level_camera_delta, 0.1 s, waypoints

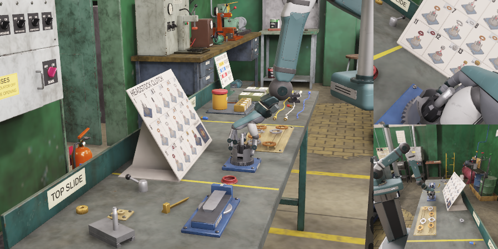R 170 498 1562, -6 98 -19, -96 -1 26, 29, tips 14 16 124, 16 77 125, 6 44 65. Base. Camera 543, -1 25 97, 100 2 0

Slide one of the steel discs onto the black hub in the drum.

R500499500500500500485t500503500i500496500m500500501 B500500500
